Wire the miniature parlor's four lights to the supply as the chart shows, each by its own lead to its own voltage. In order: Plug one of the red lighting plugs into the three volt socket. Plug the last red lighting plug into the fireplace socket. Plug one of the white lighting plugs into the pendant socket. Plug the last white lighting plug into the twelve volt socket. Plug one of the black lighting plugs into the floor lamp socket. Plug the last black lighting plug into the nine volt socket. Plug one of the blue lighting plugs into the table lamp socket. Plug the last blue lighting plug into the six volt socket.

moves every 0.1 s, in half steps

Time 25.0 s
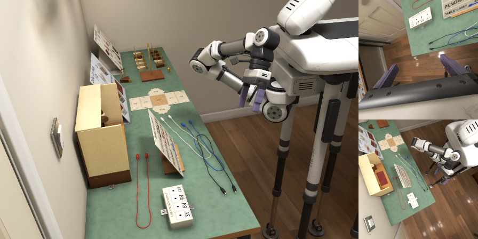C531 R550633485470586459478536591110e517623573

hold
R500496500
R500484500e500484500
R500470500e500468500
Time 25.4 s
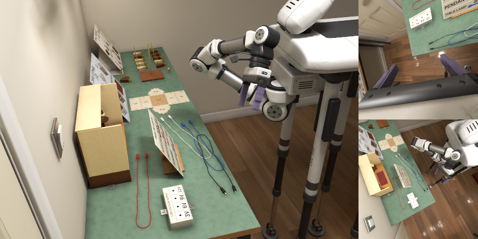C531 R550630485470586459478536591110e517621572

R500458500e500458500
R500448500e502454498
R500452500e502456498
R500460500e500460500
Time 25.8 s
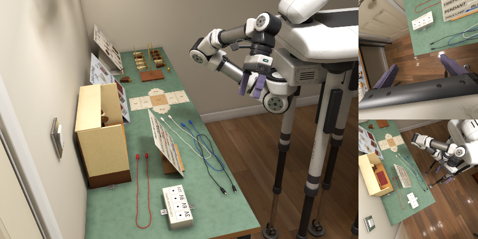C531 R550620485470586459478536591110e517612572

R500460500e500460502
R500460500e500460500
R500462500e500460500
R500460500e500460500
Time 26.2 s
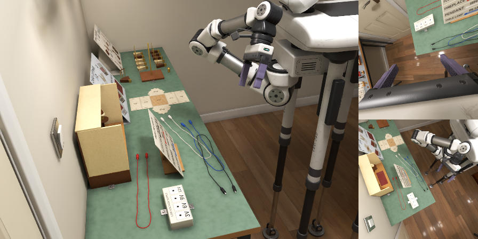C531 R550611485470586459478536591110e517603572

R500460500e500460500
R500468500e498464502
R500482500e496474502
hold
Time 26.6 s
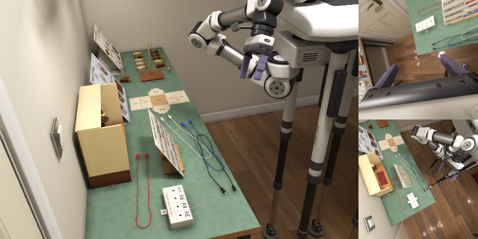C531 R550605485470586459478536591110e517595573

hold
hold
hold
R500498500
B500498500
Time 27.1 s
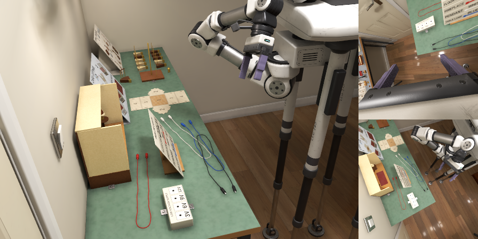C531 R550606485470586459478536591110e517595573

B500493500
B500486500
B501478500
B501471500
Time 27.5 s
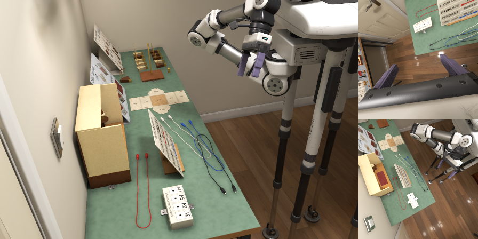C531 R549606492470586459478536591110e516595578

B501466500
B500463500
B500462500
B501463499
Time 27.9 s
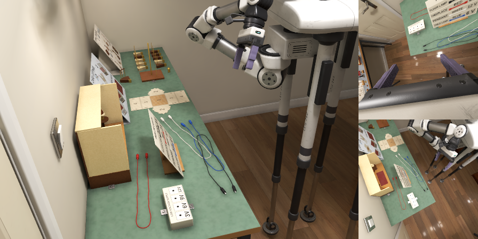C531 R547605508470586459478536591110e514595594

B501466499
B501470500
B500475500
B500481500
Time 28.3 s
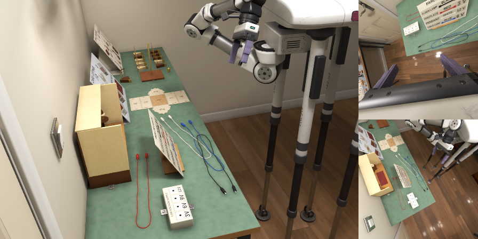C531 R545605521470586459478536591110e512595608

B500489500
hold
hold
hold
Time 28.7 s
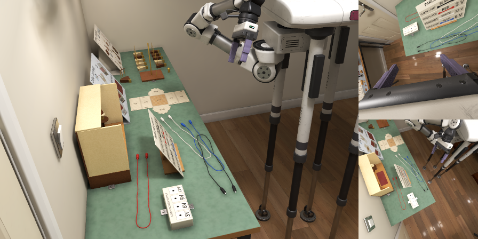C531 R545606522470586459478536591110e512595610

hold
hold
hold
hold
R484510501502492498460
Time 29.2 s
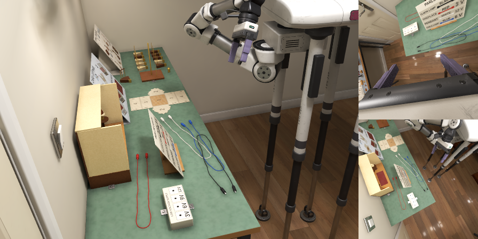C531 R545605522470586459478536591110e512595610

R466522499502482496460
R446534497504472496460e484560529
R434544498506466497500e496558548
R426548500506462495500e494566542
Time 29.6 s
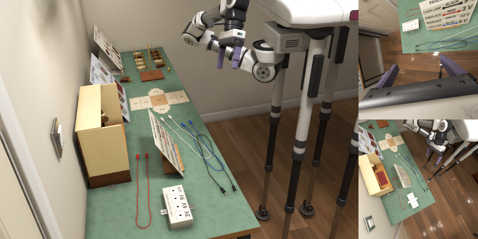C531 R534612522481588457462533586099e509607616

R420552499506458495460e493568532
R416554499506456495460e494562522
R416552499506456497469e490560505
R418552499508456497500e492542501
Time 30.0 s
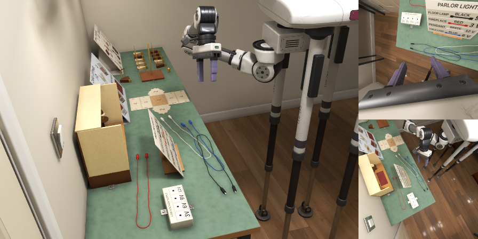C531 R516624522499591459437532571055e507622620

R418552497508456495500e492528495
R418552499506456495500e493514489
R420552499507456493500e493498485
R420552499507456493500e492490479
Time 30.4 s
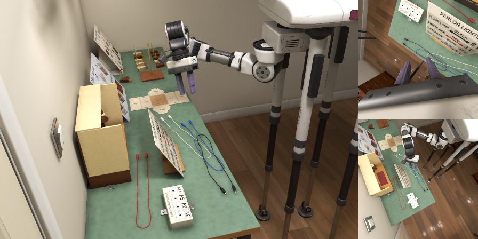C531 R498635521517593467418532548040e505625618

R422550499507454493500e489478467
R422550499509454491500e488464455
R422550499509454491500e487454443
R424552500509454489500e486456429
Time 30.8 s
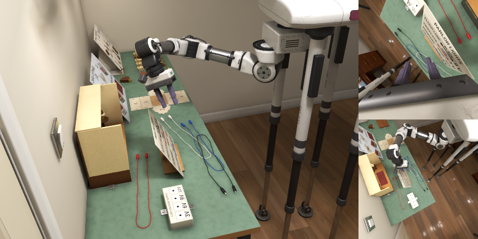C531 R481647521534592481409537519040e503619609

R426550502509454489500e483466412
R430550500511456491500e482486402
R438548499511458493500e486496402
R454540500508466495500e493498419
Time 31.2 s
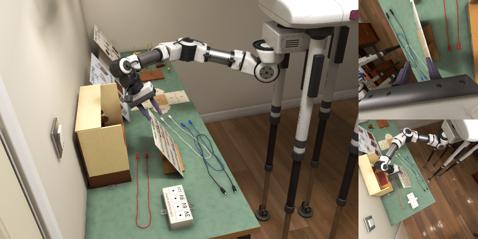C531 R465658521545589501411545492040e499615589

R468528501506476497500e497498438
R482516500504486498500e499500462
R492508497502494500500
hold
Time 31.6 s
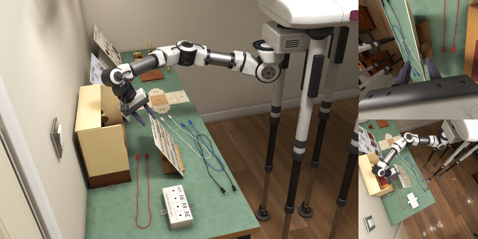C531 R461663522546588509414547483040e498616579

R500500500
hold
hold
hold
R504510500
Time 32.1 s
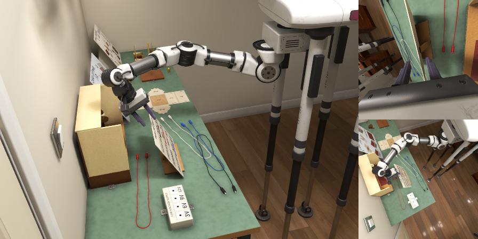C531 R461663522546588509413547483040e498616579

R508520501500498500500
R512528503
R514532503
R514530503
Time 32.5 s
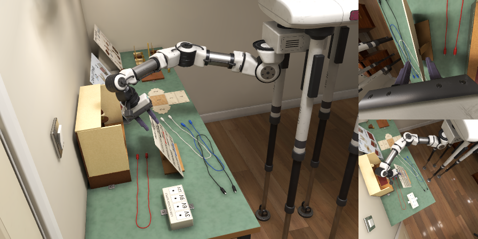C531 R464669522546588509414547482040e498618583

R512526503
R508518503
R506512501
hold
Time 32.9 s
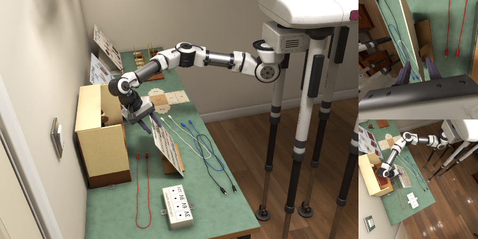C531 R465673522546588509414547482040e498619585

hold
R500500500500500500460
hold
hold
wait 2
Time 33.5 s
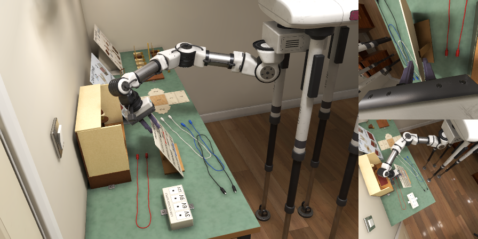C531 R465673522546588509414547482017e498619585

hold
hold
hold
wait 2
R506494501500498500500
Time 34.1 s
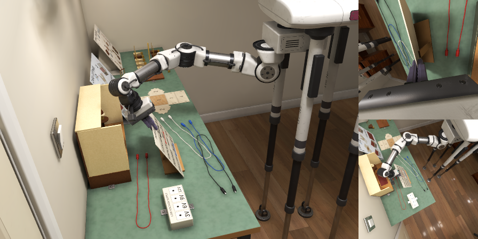C531 R465673522546588509414547482002e498619585

R514488501500496500500
R528488504500490500500
R536492505500486500500
R536498505500486500500
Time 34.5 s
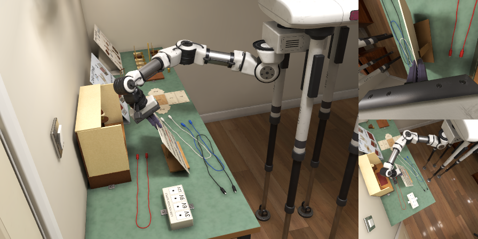C531 R471671523545589513415546476002e498617588

R530506503500488498500
R518510502
R508508501
R502504500500500500500
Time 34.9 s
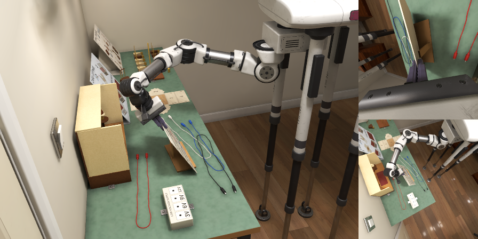C531 R475673524544588515416547472002e499617590

hold
hold
R500500500500500500527
hold
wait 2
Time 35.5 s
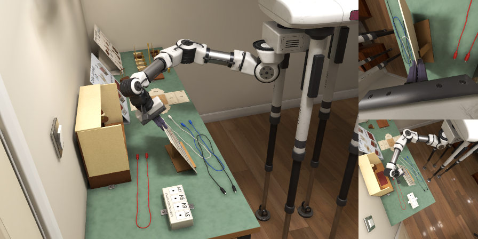C531 R475673524544588515416547472008e499617590

hold
hold
hold
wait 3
R490480497500500500497
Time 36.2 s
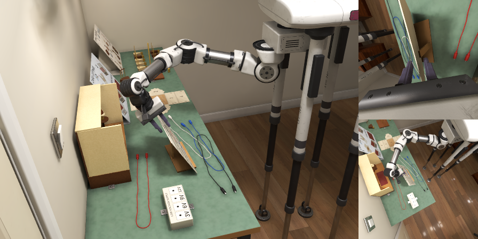C531 R475673524544588515416547472029e499617590

R477458492500500502500
R457450488501500510500
R441464491504502518500
R434516498509502531500
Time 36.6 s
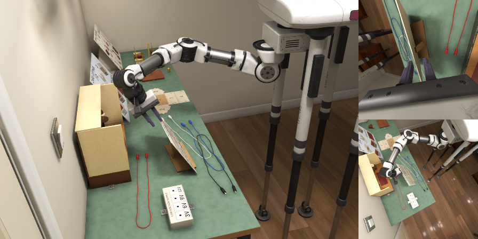C531 R466664522538591516413541473026e499613584

R435574509513504539500
R447606514515506541500e496512502
R458614517517506540500
R472604518515506533500
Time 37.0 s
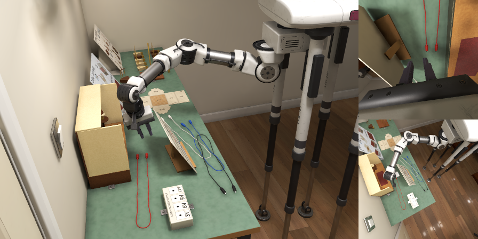C531 R454683524512596526404517480026e498615583

R483590517512506529500
R489570515510504523500
R495550512507504517500
R497530506503502510500
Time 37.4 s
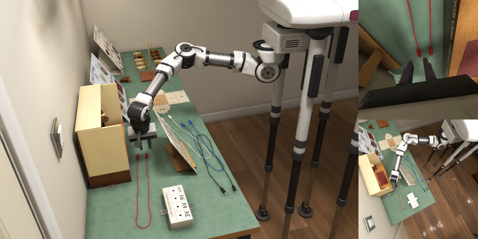C531 R452699527497594533401502485026e498619583

R500514502
R500504500500500502500
hold
hold
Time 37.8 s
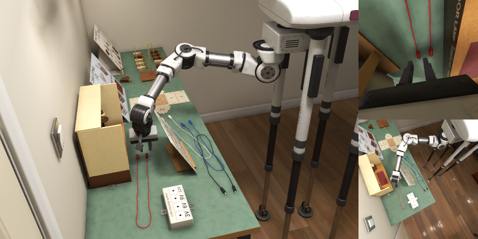C531 R452701527495594534401500485026e498620583

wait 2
R500502500502500500500
R500506500504500500500
R500510500504502500500
R498510502506502501500
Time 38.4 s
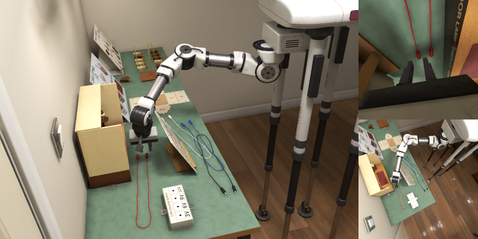C531 R452702527495593536401500485026e497620582

R498510502506500501500
R500510502504500500500
R500510502504502500500
R500510500506502501500
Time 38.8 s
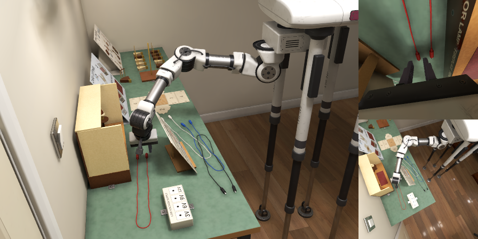C531 R451704528495592539401500486026e497622579

R500512500506500501500
R498510502506500501500
R498510502506500501500
R500510500504500502500
